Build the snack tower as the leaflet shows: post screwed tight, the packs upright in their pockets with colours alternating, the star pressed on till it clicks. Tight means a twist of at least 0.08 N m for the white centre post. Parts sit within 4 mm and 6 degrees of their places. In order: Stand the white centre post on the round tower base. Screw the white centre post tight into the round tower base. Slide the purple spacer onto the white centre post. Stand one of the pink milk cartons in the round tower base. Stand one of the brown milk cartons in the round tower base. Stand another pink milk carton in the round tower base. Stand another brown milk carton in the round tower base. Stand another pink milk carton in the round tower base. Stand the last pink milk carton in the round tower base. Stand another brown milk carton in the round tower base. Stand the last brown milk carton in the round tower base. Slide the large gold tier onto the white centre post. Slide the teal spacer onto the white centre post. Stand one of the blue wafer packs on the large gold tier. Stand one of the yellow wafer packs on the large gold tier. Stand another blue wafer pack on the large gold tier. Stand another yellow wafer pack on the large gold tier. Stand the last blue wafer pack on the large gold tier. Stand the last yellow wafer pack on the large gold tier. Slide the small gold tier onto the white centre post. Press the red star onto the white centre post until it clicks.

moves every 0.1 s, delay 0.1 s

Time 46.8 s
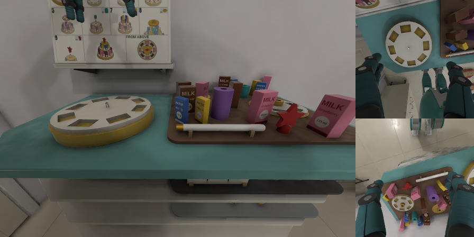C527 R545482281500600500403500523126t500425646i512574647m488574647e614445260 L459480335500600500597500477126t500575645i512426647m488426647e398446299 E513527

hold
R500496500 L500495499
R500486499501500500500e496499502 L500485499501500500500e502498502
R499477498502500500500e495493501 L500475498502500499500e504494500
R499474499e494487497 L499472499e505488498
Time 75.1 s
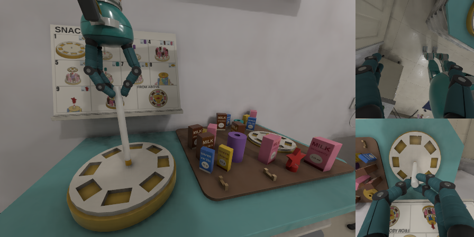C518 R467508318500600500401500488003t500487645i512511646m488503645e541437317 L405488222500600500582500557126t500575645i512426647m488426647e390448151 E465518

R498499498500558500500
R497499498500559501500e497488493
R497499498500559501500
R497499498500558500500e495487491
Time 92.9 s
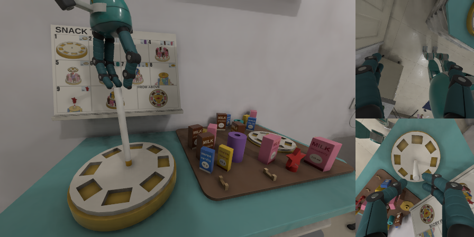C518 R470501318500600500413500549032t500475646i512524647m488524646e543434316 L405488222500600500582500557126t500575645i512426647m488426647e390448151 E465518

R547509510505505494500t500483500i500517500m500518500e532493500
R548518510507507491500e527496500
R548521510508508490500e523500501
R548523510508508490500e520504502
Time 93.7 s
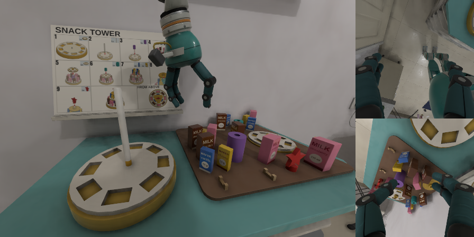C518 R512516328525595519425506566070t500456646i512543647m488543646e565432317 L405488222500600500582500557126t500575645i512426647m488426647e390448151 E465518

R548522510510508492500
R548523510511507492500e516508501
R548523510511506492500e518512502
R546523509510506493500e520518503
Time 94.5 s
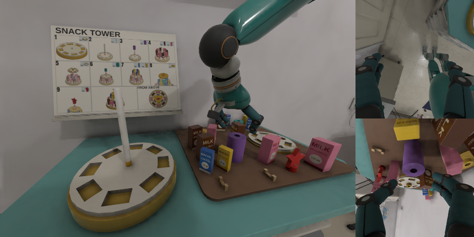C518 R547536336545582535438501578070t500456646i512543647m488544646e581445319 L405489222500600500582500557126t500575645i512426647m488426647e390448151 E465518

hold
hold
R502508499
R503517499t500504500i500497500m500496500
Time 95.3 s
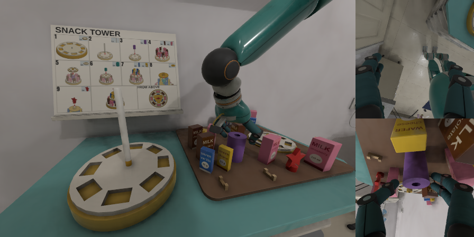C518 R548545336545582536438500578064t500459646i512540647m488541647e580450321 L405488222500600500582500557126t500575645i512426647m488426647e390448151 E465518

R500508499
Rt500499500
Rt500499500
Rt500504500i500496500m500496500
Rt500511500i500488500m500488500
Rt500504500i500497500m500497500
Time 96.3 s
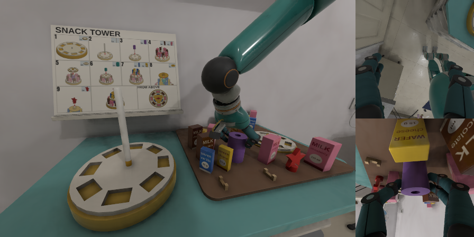C518 R548548335545582536438500578046t500468645i512532646m488531646e579452322 L405488222500600500582500557126t500575645i512426647m488426647e390448151 E465518

R499487500i500486498
R497474500
R493465499t500515496e506480492
R487461497
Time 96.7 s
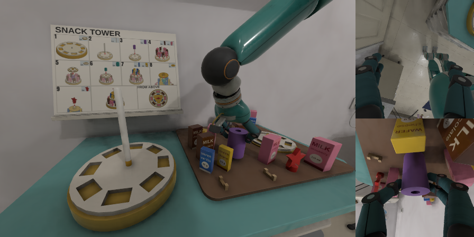C518 R548542335545582536438500578045t500469645i512531647m488530646e581449321 L405488222500600500582500557126t500575645i512426647m488426647e390448151 E465518

R477460495
R469463493
R461466492500497500500
R457470491500494500500
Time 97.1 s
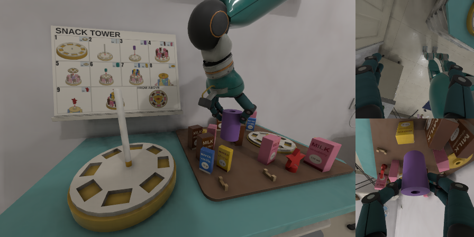C518 R538526333545582536438500578045t500469645i512531647m488530646e577442319 L405489222500600500582500557126t500575645i512426647m488426647e390448151 E465518

R456472490500493500500e464484498
R456473490500494500500e463484496
R456473490500494500500e464485494
R456472490500493500500e466486492
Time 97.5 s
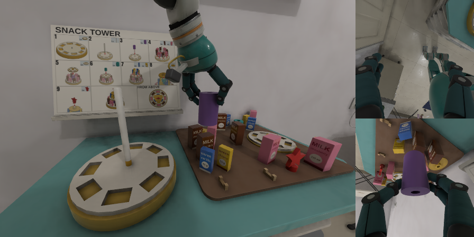C518 R519513329541582540430500572045t500469645i512531647m488530646e562434318 L405489222500600499582500557126t500575645i512426647m488426647e390448152 E465518

R455473490500493500500e465488491
R456473490500494500500e466488489
R456473491500494500500e467490488
R456472491500493501500e468490486
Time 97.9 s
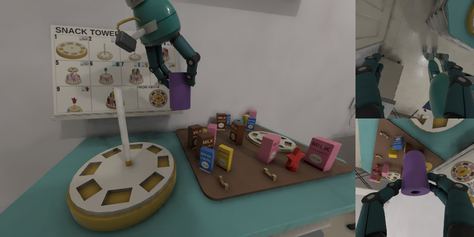C518 R500501324537582543424501565045t500469645i512531647m488530646e547429314 L405489222500600499582500557126t500575645i512426647m488426647e390448152 E465518

R456474490500493500500
R456473490501493500500
R456472490501493500500e467485474
R459477491501494500500e469485472
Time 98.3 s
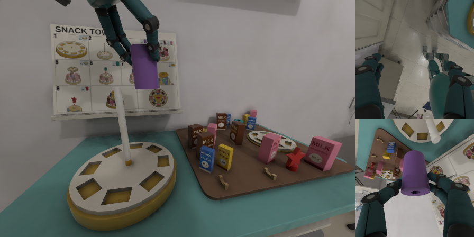C518 R480488320533582547417500556045t500469645i512531647m488530646e533425308 L405488222500600500582500557126t500575645i512426647m488426647e390448151 E465518

R470492493
R483510496
R493510500
hold
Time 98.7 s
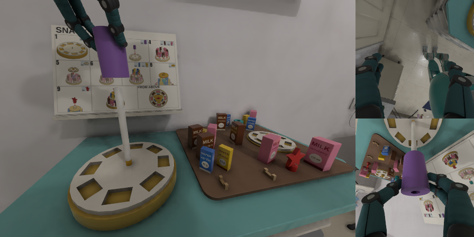C518 R467485317530582549415500552045t500469645i512531647m488530646e521423300 L405488222500600500582500557126t500575645i512426647m488426647e390448152 E465518

R500500500
R500501499
R500501500
hold
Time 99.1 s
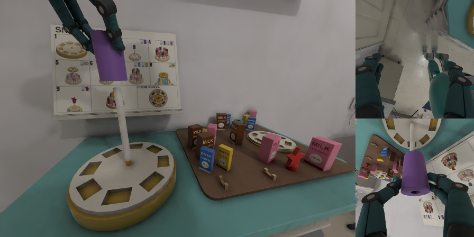C518 R466486317530582549415500552045t500469645i512531647m488530646e521423300 L405488222500600500582500557126t500575645i512426647m488426647e390448152 E465518

hold
hold
hold
R501502499
R502504499
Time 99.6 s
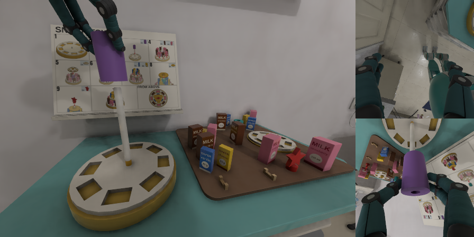C518 R466486317530582549415500552045t500469645i512531647m488530646e521423300 L405488222500600500582500557126t500575645i512426647m488426647e390448151 E465518

R503505499
R503505499
R501505499
R500505500
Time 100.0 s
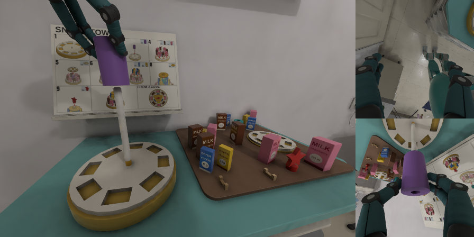C518 R467488316530582549415500552045t500469645i512531647m488530646e521424301 L405488222500600500582500557126t500575645i512426647m488426647e390448151 E465518

R500505500
R500504500
R500503500
R500503500
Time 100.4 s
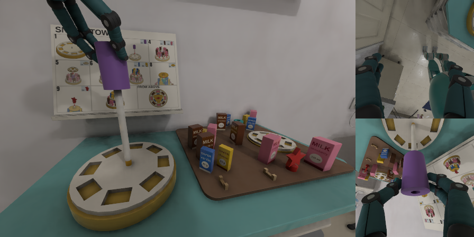C518 R467490316530582549415500552045t500469645i512531647m488530646e521425301 L405488222500600500582500557126t500575645i512426647m488426647e390448151 E465518

R500503500
R500503500
hold
hold
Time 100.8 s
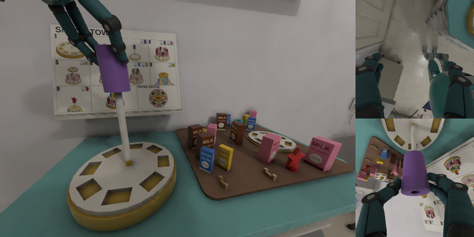C518 R467491317530582549415500552045t500469645i512531647m488530646e521425302 L405488222500600500582500557126t500575645i512426647m488426647e390448151 E465518

hold
R500511500
R500522500
R500529500
R500530499e494512504
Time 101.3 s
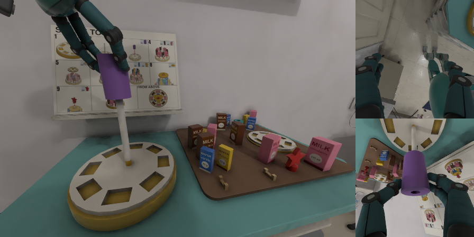C518 R467496317530582549415500552045t500469645i512531647m488530646e520427303 L405488222500600500582500557126t500575645i512426647m488426647e390448151 E465518

R500532499e493512503
R500532500e493514504
R500533500499500500500e493516505
R500531500
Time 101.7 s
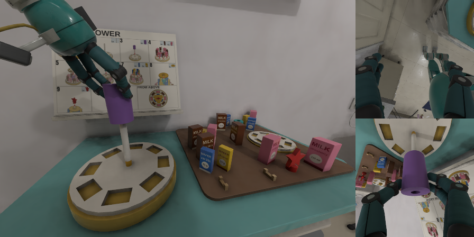C518 R467510317530582549415500552045t500469645i512531647m488530646e516434305 L405489222500600500582500557126t500575645i512426647m488426647e390448151 E465518

R500531499
R500532499
R500532500
R500531500
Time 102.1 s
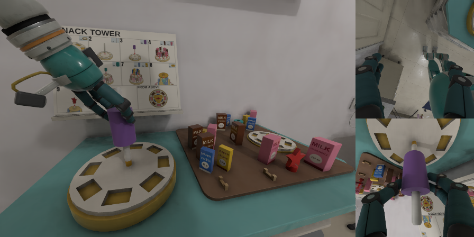C518 R467524316530582549415500552045t500469645i512531647m488530646e513441306 L405488222500600500582500557126t500575645i512426647m488426647e390448151 E465518

R500528499e492515500
R501525499
R500519499
R500514499t500511498i500490498m500492498
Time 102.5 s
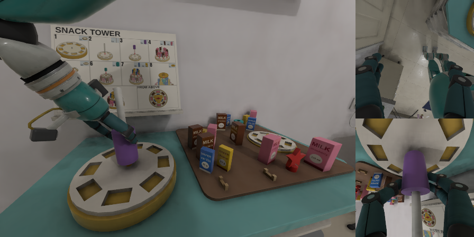C518 R467537317530582549415500552045t500469645i512532647m488530646e510449307 L405488222500600500582500557126t500575645i512426647m488426647e390448151 E465518

Rt500504499i500497499m500497499
Rt500499500i500501500m500501500
R500500499t500498500i500502500m500502500
R500500500t500497500i500503500m500503500
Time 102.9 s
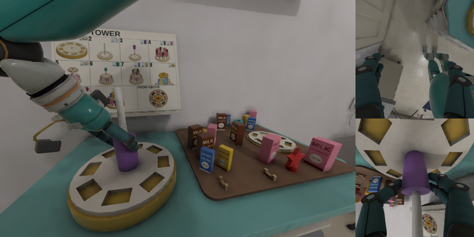C518 R467540316530582549415500552049t500467645i512534647m488533646e509451307 L405489222500600500582500557126t500575645i512426647m488426647e390448151 E465518

Rt500496500i500503500m500504500
Rt500491500i500508500m500509500
Ri500506500m500507500
hold
hold
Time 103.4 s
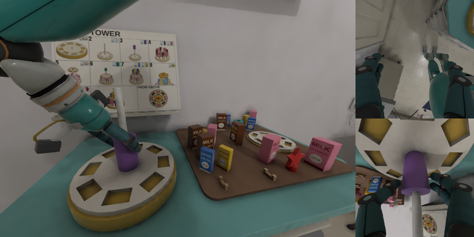C518 R467540316530582549415500552063t500460645i512540647m488540647e509451307 L405489222500600500582500557126t500575645i512426647m488426647e390448151 E465518

R500498500
R500487500
R501473501t500501500i500499500m500499500
R505462507499503502500t500505500i500497500m500497500
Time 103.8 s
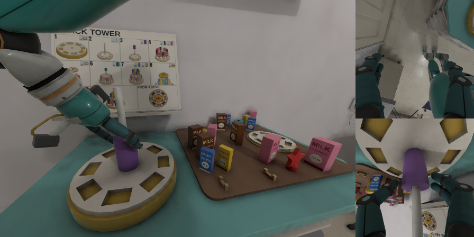C518 R467536316530582549415500552066t500458645i512541647m488541646e510450307 L405489222500600500582500557126t500575645i512426647m488426647e390448151 E465518

R510458513498507504500t500501500i500499500m500499500e525472506
R520462516497511506500i500499500m500499500
R530469516496514507500t500499500
R541477511496514507500
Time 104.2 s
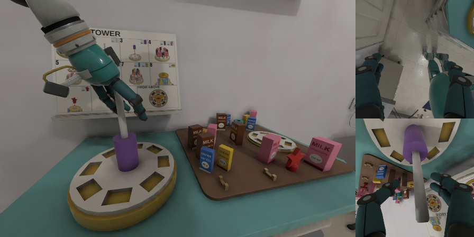C518 R474519322529586542422496562063t500459645i512539647m488539646e520439310 L405489222500600500582500557126t500575645i512426647m488426647e390448151 E465518

R549483505496513506500
R552486501496512505500e554486508
R552487501496512504500
R551488501496513504500
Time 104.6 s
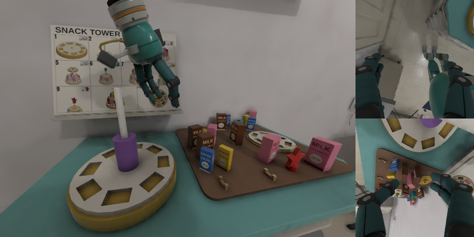C518 R495512324528591532436493576063t500459645i512539647m488539646e544432316 L405488222500600500582500557126t500575645i512426647m488426647e390448151 E465518

R552492501496513503500
R552500502497510502500
R552509502498507502500
R552513502499505501500e552510494
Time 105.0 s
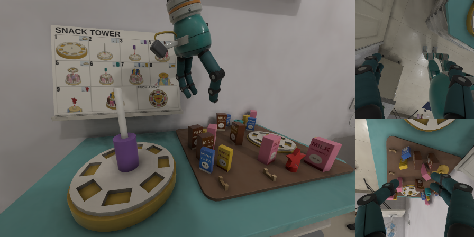C518 R518511324528593522449494586063t500459645i512539647m488539646e570432316 L405489222500600500582500557126t500575645i512426647m488426647e390448151 E465518

R551513503499505501500e551513489
R551513503498506501500e552515485
R551515502498506501500
R550514502498505501500
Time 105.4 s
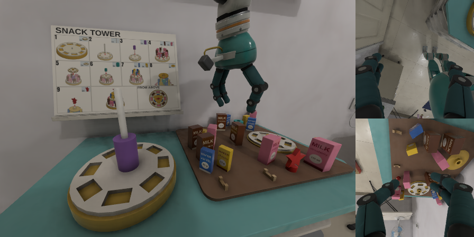C518 R541517325527595518457495590063t500459645i512539647m488539646e593438311 L405489222500600500582500557126t500575645i512426647m488426647e390448151 E465518

R551513503498505501500
R552513503499505500500
R552514502499505500500
R551514502498505501500
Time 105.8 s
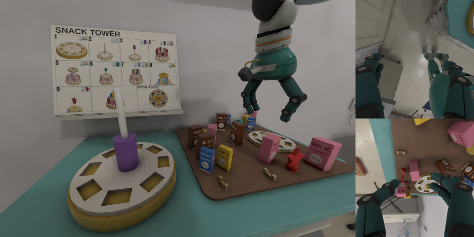C518 R563523326526595514464496593063t500459645i512539647m488539646e615448299 L405489222500600500582500557126t500575645i512426647m488426647e390448151 E465518

R551514503498506501500e533524461
R551514503499506500500e527523462
R551514501499505500500
R551514498499504500500
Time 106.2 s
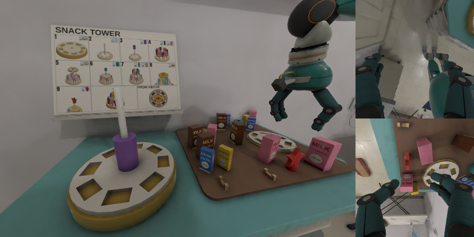C518 R586529327526596509472499596063t500459645i512539647m488539646e630458282 L405488222500600500582500557126t500575645i512426647m488426647e390448151 E465518

R549513496499504500500e514503463
R541510496499504500500e508492472
R531507497e504491481
R516504498500501500500
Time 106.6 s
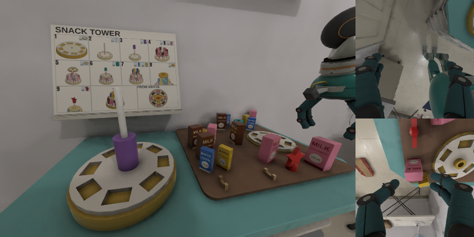C518 R605534326525597506478500597063t500459645i512539647m488539646e636460267 L405488222500600500582500557126t500575645i512426647m488426647e390448151 E465518

hold
R500500500
hold
R500501500
R499508500e498494505
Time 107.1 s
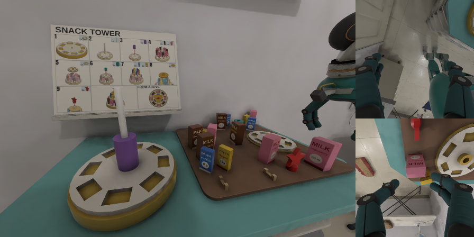C518 R608535325525597506478500598063t500459645i512539647m488539646e637459264 L405488222500600500582500557126t500575645i512426647m488426647e390448151 E465518

R499516499500501500500t500503500i500496500m500496500e496490509
R499520499t500504500i500497500m500497500e496492510
R499521499t500503500i500497500m500497500e495493511
R500518500t500505500i500496500m500496500e495493510
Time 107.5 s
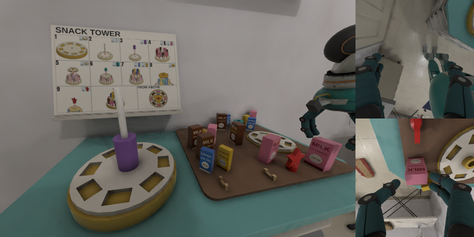C518 R608542325525597505479500598058t500462645i512537647m488537646e635456267 L405489222500600500582500557126t500575645i512426647m488426647e390448151 E465518

R501513500t500501500i500499500m500499500e496494508
R500507500
Rt500498500
Rt500499500
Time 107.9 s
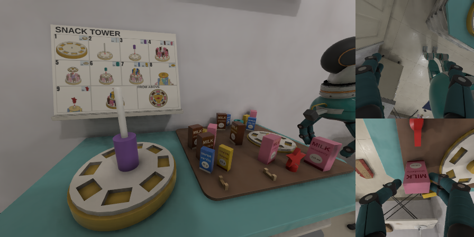C518 R608547325525597505479500598054t500464645i512535647m488535646e634454271 L405488222500600500582500557126t500575645i512426647m488426647e390448151 E465518

Rt500504500i500496500m500496500
Rt500510500i500495500m500490500
Rt500505500i500495500m500495500
Rt500505500i500495500m500501500
Rt500499500i500498500m500503500
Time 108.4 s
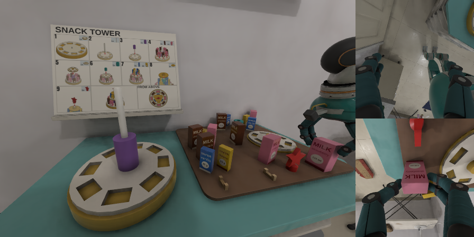C518 R608547325525597505479500598045t500469645i512532647m488531647e634454271 L405488222500600500582500557126t500575645i512426647m488426647e390448151 E465518

Rt500506499i500496499m500494499
Rt500512497i500491498m500489498
Rt500516495i500487497m500486497
R500498500
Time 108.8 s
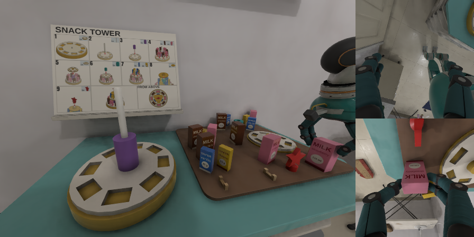C518 R608547325525597505479500598043t500471645i512531647m488530646e634454271 L405488222500600500582500557126t500575645i512426647m488426647e390448151 E465518

R498487500t500515496i500487497
R494474500
R483466501500497500500
R472464501499493501500e500502503
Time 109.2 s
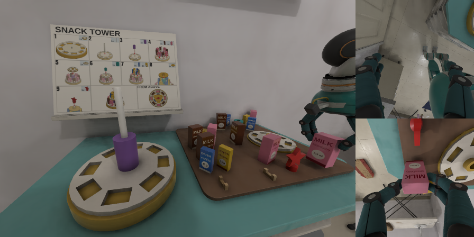C518 R606541325525597506479500598042t500471645i512530647m488530646e634453268 L405488222500600500582500557126t500575645i512426647m488426647e390448151 E465518

R464465502498488501500e498503510
R461468502498484502500
R459470502498483502500
R459469502499482502500
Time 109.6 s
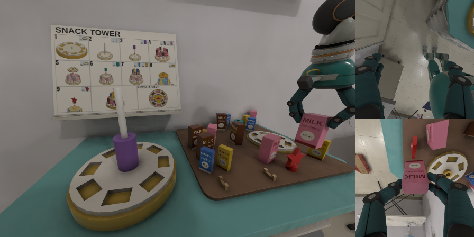C518 R592526326522597508462501593042t500471645i512530647m488530646e633454272 L405489222500600499582500557126t500575645i512426647m488426647e390448152 E465518

R458471501499482502500
R457473501499483502500
R453480501499484501500
R450488501499486501500
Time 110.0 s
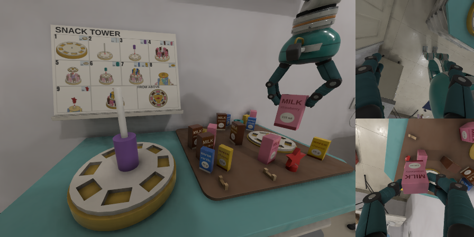C518 R573513326517598512439501579042t500471645i512530647m488530646e628452282 L405488222500600500582500557126t500575645i512426647m488426647e390448151 E465518

R448498500499487501500
R448506499500487501500
R449511496500487501500
R449512492500487501500e461492532
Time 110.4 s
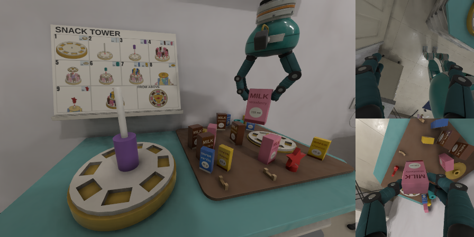C518 R551511326514598514424501565042t500471645i512530647m488530646e615448299 L405488222500600500582500557126t500575645i512426647m488426647e390448151 E465518

R451513488500487501500e459492529
R451512484501486501500e457494526
R452513480501485501500e455496524
R454513478501485501500e453498521
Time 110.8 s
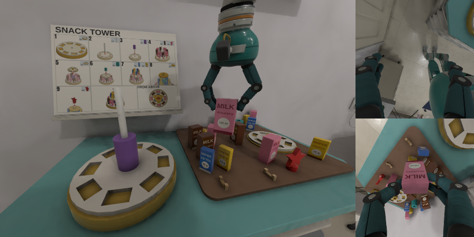C518 R528517321510598517412500548042t500471645i512530647m488530646e596445313 L405488222500600500582500557126t500575645i512426647m488426647e390448151 E465518

R454512478501485501500
R454513477501484501500
R454513477501484501500
R454513477501485500500
